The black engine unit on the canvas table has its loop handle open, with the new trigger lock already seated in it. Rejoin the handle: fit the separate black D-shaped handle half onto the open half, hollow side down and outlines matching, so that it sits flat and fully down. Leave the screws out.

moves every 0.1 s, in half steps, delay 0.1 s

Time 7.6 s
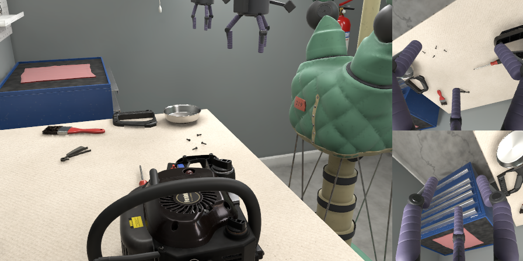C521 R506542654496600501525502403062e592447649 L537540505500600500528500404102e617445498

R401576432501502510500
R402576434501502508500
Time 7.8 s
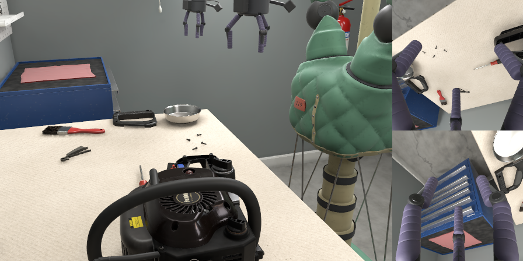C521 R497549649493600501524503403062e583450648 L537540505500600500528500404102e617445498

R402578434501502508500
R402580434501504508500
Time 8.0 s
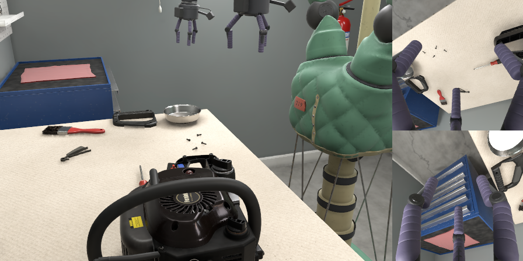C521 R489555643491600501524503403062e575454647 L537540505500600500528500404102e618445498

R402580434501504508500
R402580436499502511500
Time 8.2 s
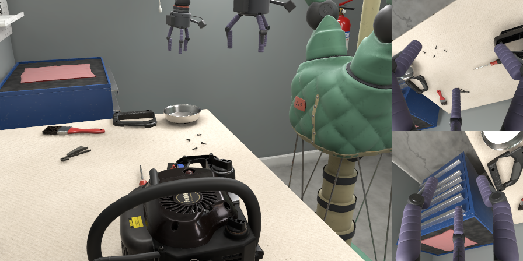C521 R480563638490599502523504403062e566460645 L537540505500600500528500404102e618445498

R402580436499502511500
R405582437
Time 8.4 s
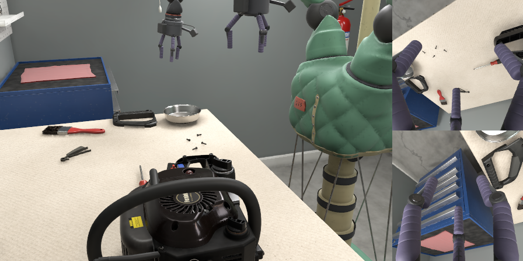C521 R471570632488599502522504403062e558466642 L537540505500600500528500404102e618444498

R404582435501502508500
R405584437501502508500
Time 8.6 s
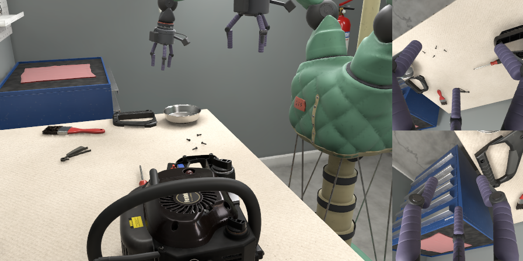C521 R463577627486599502521505402062e550473638 L537540505500600500528500404102e618444498

R405586439501504510500
R406588441501504510500
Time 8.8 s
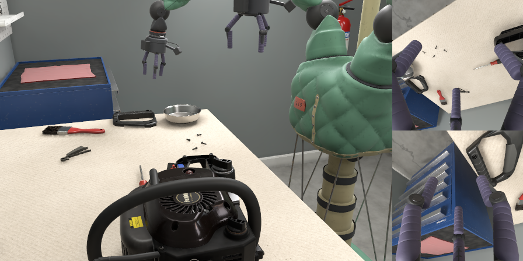C521 R455584622484599502520505402062e543481634 L537540505500600500528500404102e618444498

R412588445501504510500
R420586451501502508500
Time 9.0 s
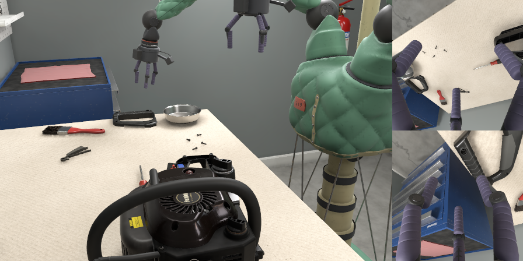C521 R447592617482598503519506402062e537490630 L537540505500600500528500404102e618444498

R438576462501502508500
R460558476
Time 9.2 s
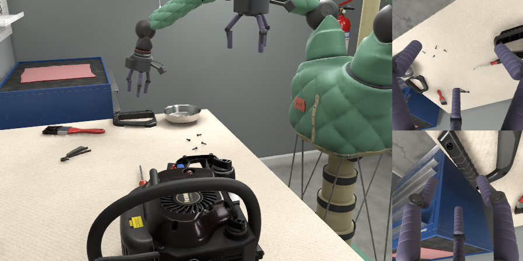C521 R440600613481598503518507402062e532500625 L537540505500600500528500404102e618444498

R479536488499500504500
hold
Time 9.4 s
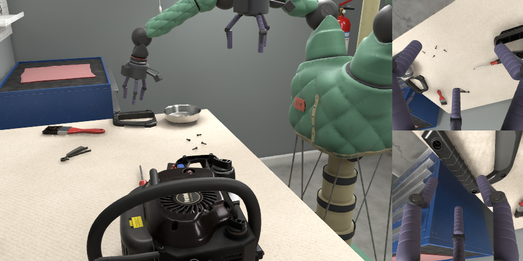C521 R437605611479598503518507402062e529508622 L537540505500600500528500404102e618444498

hold
hold
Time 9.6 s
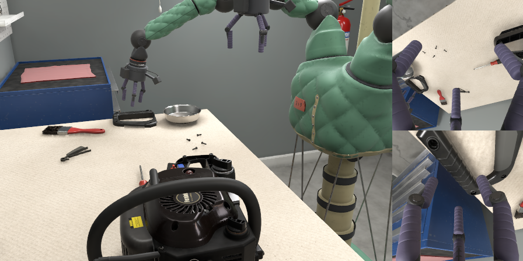C521 R436606611479598503518507402062e529511622 L537540505500600500528500404102e618444498

L502498499
hold
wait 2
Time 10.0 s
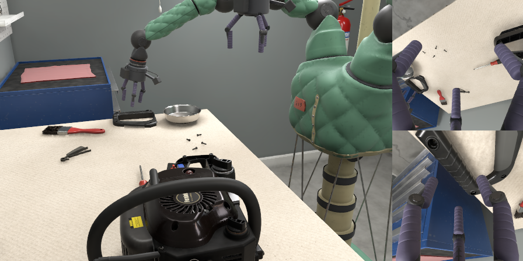C521 R436606611479598503518507402062e529511622 L537540505500600500528500404102e618444498

R504494501
R506492500
hold
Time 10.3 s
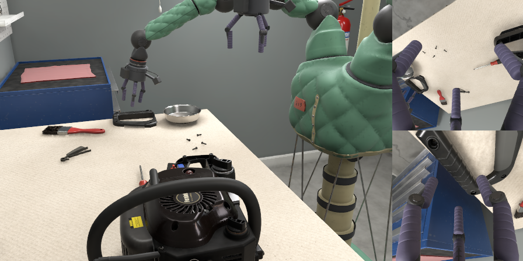C521 R436606611479598503518507402062e529511622 L537540505500600500528500404102e618444498

hold
hold
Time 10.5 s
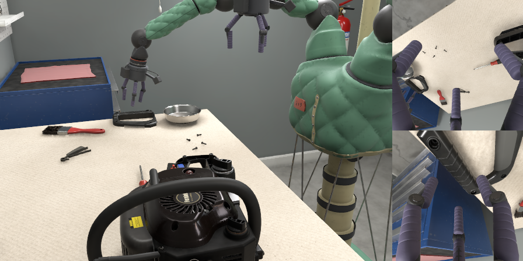C521 R436606611479598503518507402062e529510622 L537540505500600500528500404102e618444498

R500508500
R498522501
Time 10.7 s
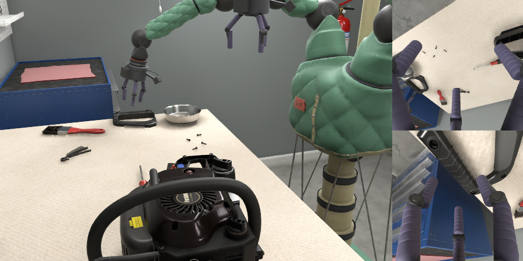C521 R436606611479598503518507402062e529510622 L537540505500600500528500404102e618444498

R496540501
R496550501501500502500
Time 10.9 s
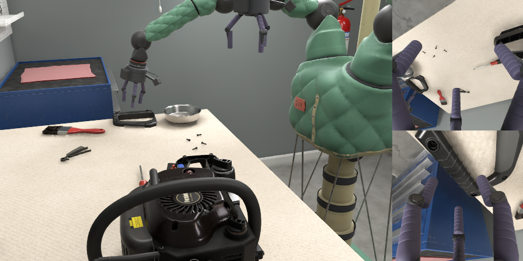C521 R436608611479598503518507402062e528512622 L537540505500600500528500404102e618444498

R496552501
R498546501
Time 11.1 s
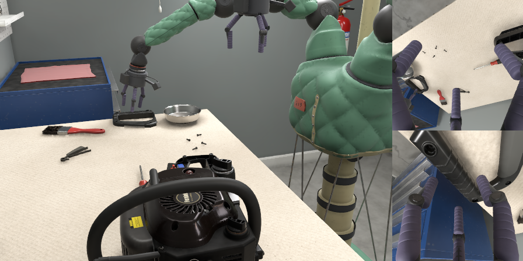C521 R435613611479598503518507402062e528516621 L537540505500600500528500404102e618444498

R500532500
R502520499
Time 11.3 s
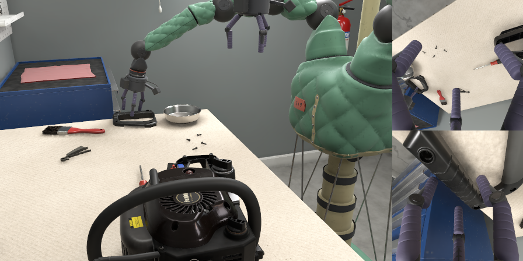C521 R435617611478598503518507402062e527520621 L537540505500600500528500404102e618444498

R504510499
hold
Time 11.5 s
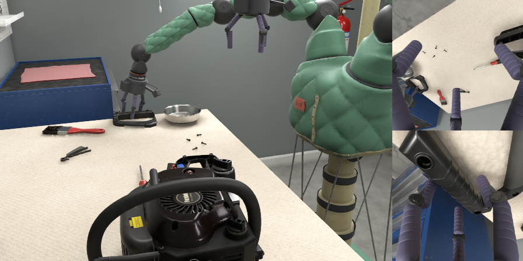C521 R435619611478598503518507402062e527522620 L537540505500600500528500404102e618444498

hold
hold
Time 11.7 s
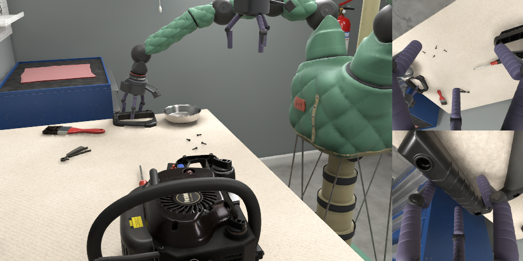C521 R435620611478598503518507402062e527522620 L537540505500600500528500404102e618444498

hold
R502496499500500500460
R502496499500500500460
R503496501500500500460
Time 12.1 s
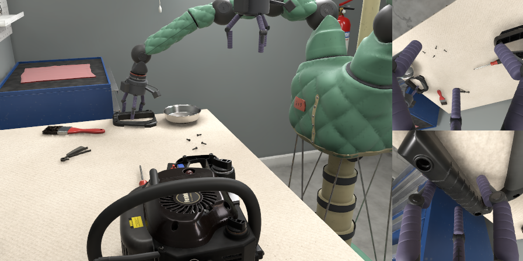C521 R435620611478598503518507402062e527522620 L537540505500600500528500404102e618444498

R504496501
R504496501500500500460
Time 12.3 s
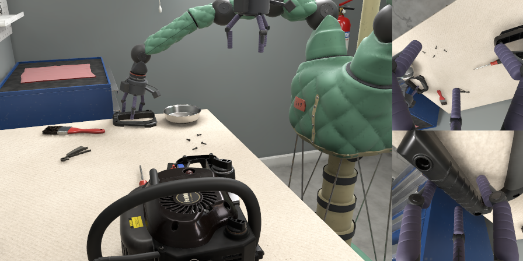C521 R434620611478598503518507402060e527523620 L537540505500600500528500404102e618444498

R504496499498500501460
R504498499500500500490
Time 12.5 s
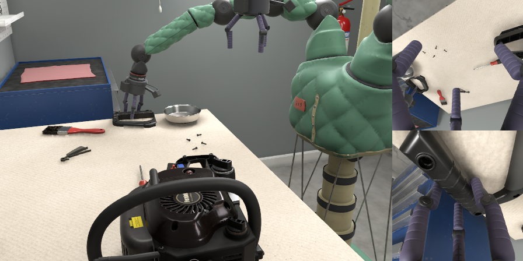C521 R435619611478598503518507402045e527522620 L537540505500600500528500404102e618444498

R504498499500500500490
R504496499500500500490
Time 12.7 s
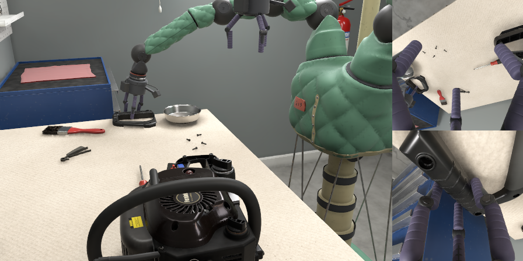C521 R435620611478598502518506402044e527522620 L537540505500600500528500404102e618444498

R504488499
R504478499
R508460497
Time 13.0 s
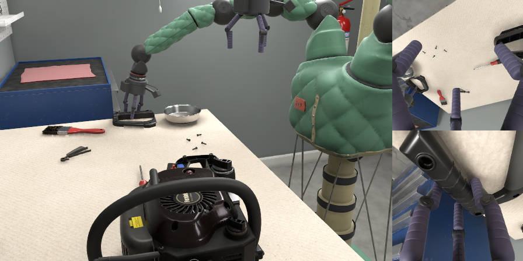C521 R435619611478598502518506402044e527522621 L537540505500600500528500404102e618444498

R511444494
R520434489
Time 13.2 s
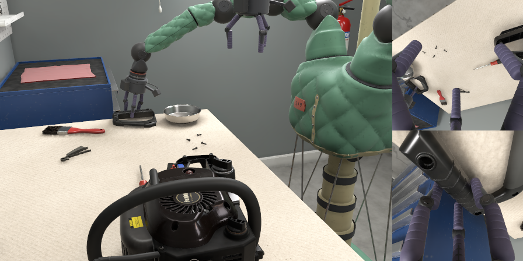C521 R435617611478598502518506402044e527520621 L537540505500600500528500404102e618444498

R525432487
R529444486
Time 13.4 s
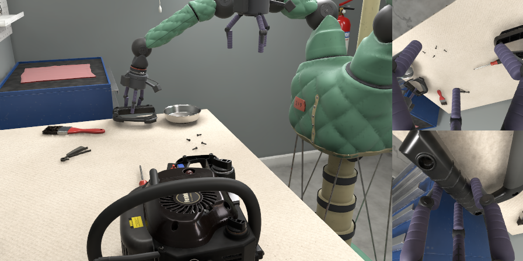C521 R436612610478597502518506402043e528515621 L537540505500600500528500404102e618444498

R525458485
R518476490
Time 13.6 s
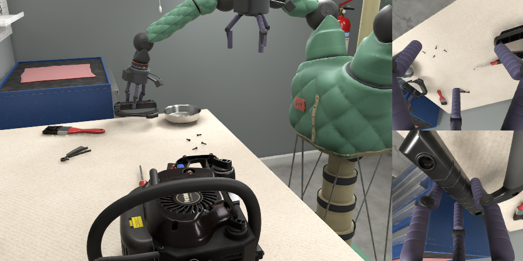C521 R438607609478597502518507402043e529509622 L537540505500600500528500404102e618444498

R511486494
hold
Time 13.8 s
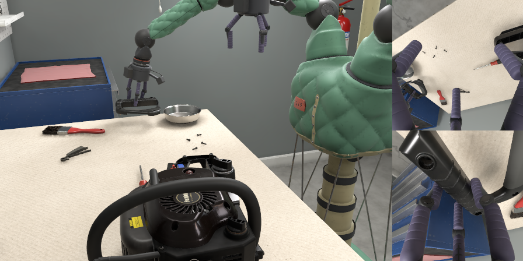C521 R440605608478598502518506402043e530506622 L537540505500600500528500404102e618444498

hold
hold
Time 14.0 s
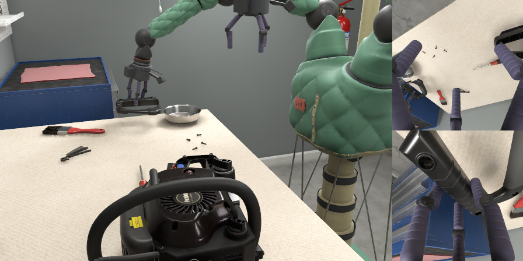C521 R440605607478598502518506402043e531505622 L537540505500600500528500404102e618444498

R504492499500506500500
R507488496500514500500
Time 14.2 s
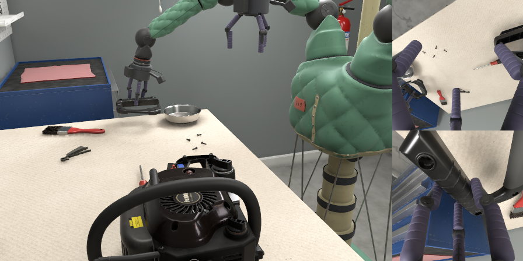C521 R440605607478598502518506402043e531505622 L537540505500600500528500404102e618444498

R516484480500526500500
R525480462500536500500
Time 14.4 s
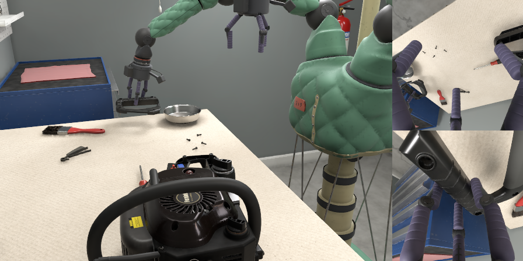C521 R440604607478598503513506401043e531505622 L537540505500600500528500404102e618444498

R535480442498544501500
R542480431498546501500
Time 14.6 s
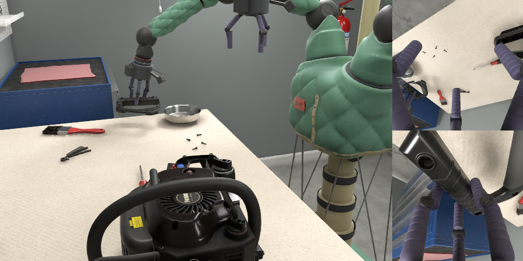C521 R442603604479598506502506400043e531503620 L537540505500600500528500404102e618444498

R547484421498548501500
R551486413498548501500
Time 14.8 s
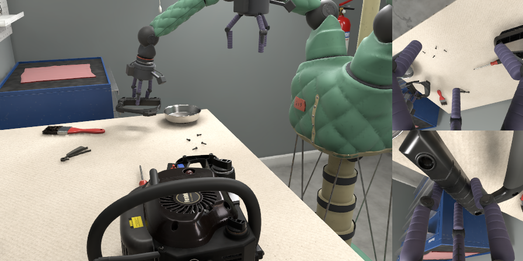C521 R446601598480598508488506401043e533501617 L537540505500600500528500404102e618444498

R553488408498548501500
R556490403498546501500
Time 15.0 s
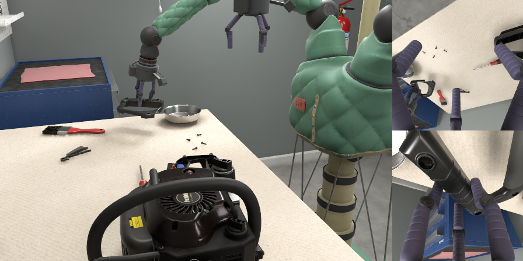C521 R450600590480598510474505403043e534499613 L537540505500600500528500404102e618444498

R559494400498546501500
R560496395498548501500
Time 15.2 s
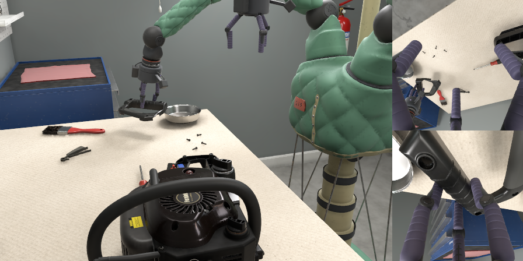C521 R454600582482598512462505408043e535498608 L537540505500600500528500404102e618444498

R561498393498548501500
R562502390498548501500
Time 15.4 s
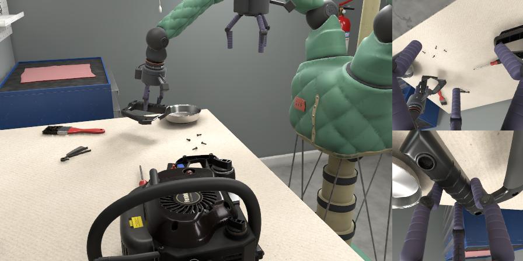C521 R459600573483598515449504414043e537498603 L537540505500600500528500404102e618444498

R563506388498546501500
R565508385499546503500
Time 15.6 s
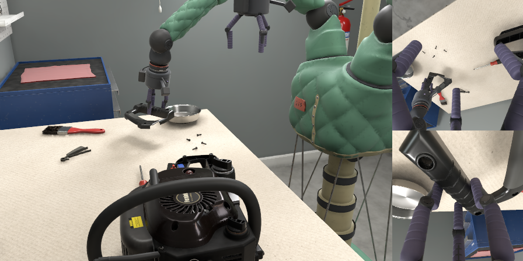C521 R464600564486598517437504422043e538499597 L537540505500600500528500404102e618444498

R568514384499546503500
R567518385499546503500
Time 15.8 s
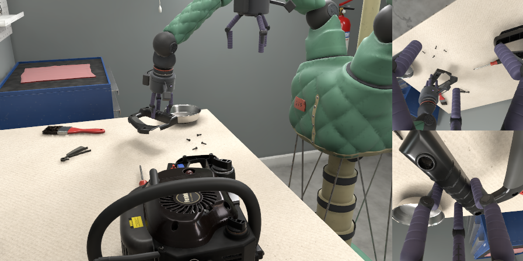C521 R470601554487598518427503431043e539500591 L537540505500600500528500404102e618444498

R565526385498544501500
R560534391498538501500
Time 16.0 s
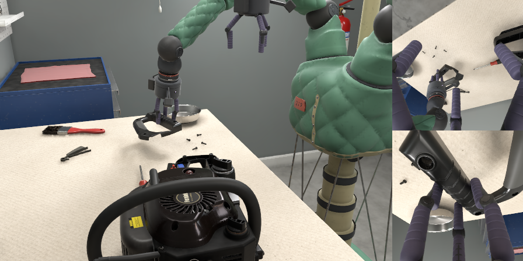C521 R475603544489597520419503442043e541502584 L537540505500600500528500404102e618444498

R550546405498526501500
R539552423498514501500
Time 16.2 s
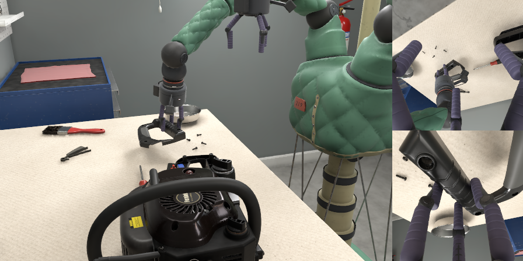C521 R480607534492597521413503451043e543507577 L537540505500600500528500404102e618444498

R525556449498506501500
R514552474
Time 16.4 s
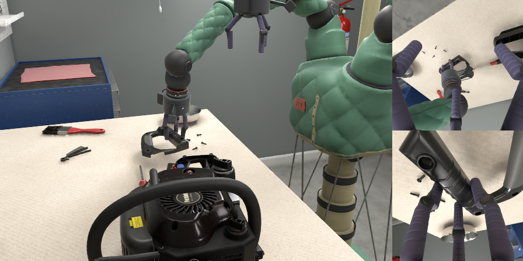C521 R483612528493598521411503455043e544512571 L537540505500600500528500404102e618444498

R507542489
R504528499501500502519
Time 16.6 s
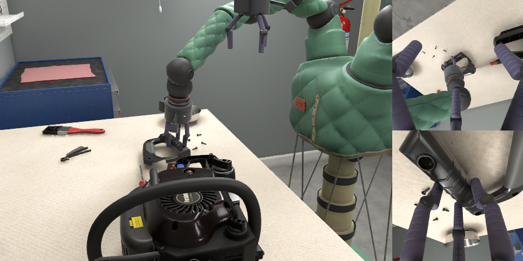C521 R484616525493598521411503455043e545517569 L537540505500600500528500404102e618444498

R501514502
hold
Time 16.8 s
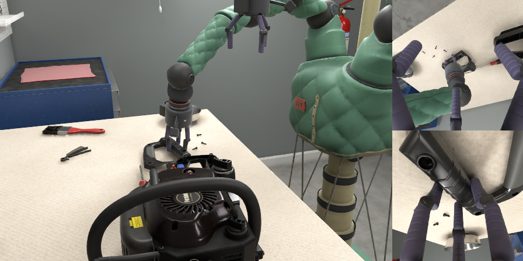C521 R484619525492597521411503455043e545519568 L537540505500600500528500404102e618444498

hold
hold
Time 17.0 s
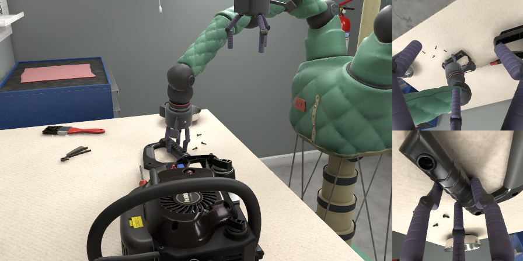C521 R484619525492597521411502455044e545520568 L537540505500600500528500404102e618444498

hold
hold
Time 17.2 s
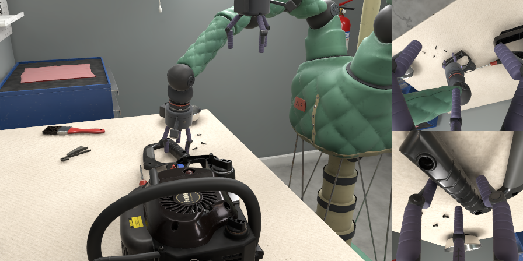C521 R484619525492597521411502455063e545520568 L537540505500600500528500404102e618444498

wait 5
R501496504
hold
hold
R502480506 L499498504500494500460
R502458512 L497502505500486500500
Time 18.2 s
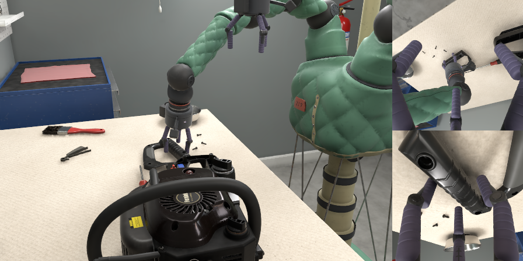C521 R484619525492597521411502455063e545520568 L537540505500600500528500404102e618444498

R496428533 L488510508500474500500
R492410558 L477520512500462500500
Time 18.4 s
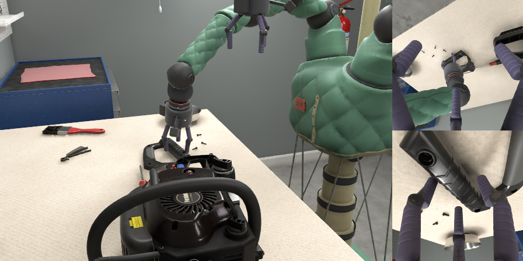C521 R484617526492597521411502455063e545518568 L537540505500600500530500405102e617445498

R485408587 L465530516498456501500
R481414606 L458538519498452501500
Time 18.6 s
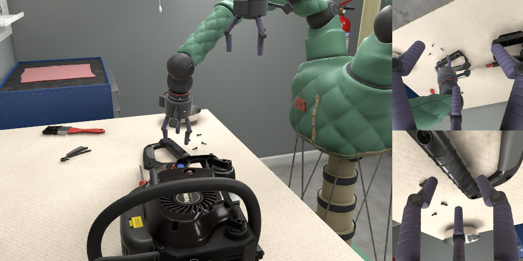C521 R483610529492597521411502455063e544511572 L535542505500600500540500408088e615445499

R479426619 L452544520498452501500
R478434623 L450548521500452500500
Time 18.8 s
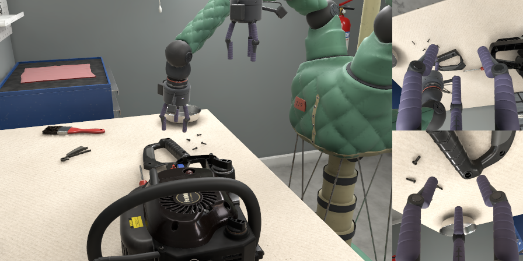C521 R482603537491597521411502455063e544503578 L531545507500600500552500415062e611447499

R478442628 L448550522501452502500
R477446630 L444552523501452502500
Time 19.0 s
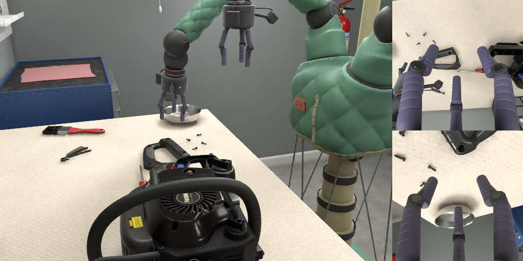C521 R480597547491597521411502455063e544496586 L527549508501600500564499423062e605450500

R475452633 L444554523499452503500
R475456631 L443556524498452501500
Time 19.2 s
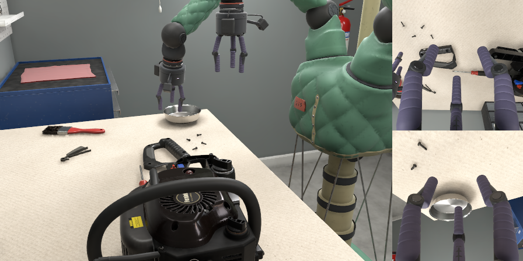C521 R478593558492597521411502455063e544491593 L522554510501600500574500433062e600452501

R477462626 L443558524499452503500
R480466615 L442558522501452502500
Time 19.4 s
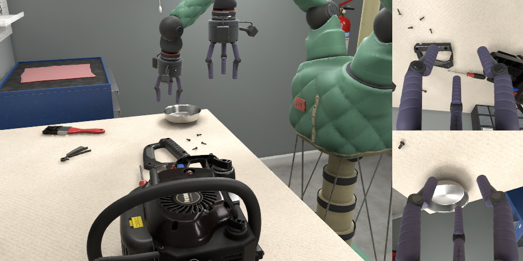C521 R475589569492597521411502455063e544487600 L517559512501600500583499444062e594456502

R485474592 L442560522501452502500
R490482563 L441560520501452502500
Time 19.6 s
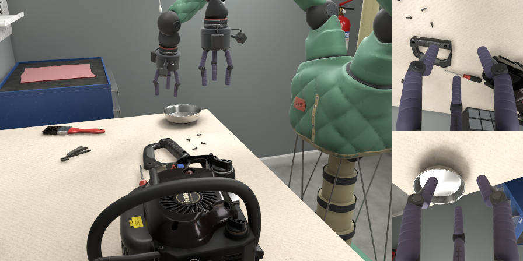C521 R473587579492598521411502455063e545485606 L512564514500600500590499456062e588460503

R497490535 L439562521501452502500
L439564521499454503500
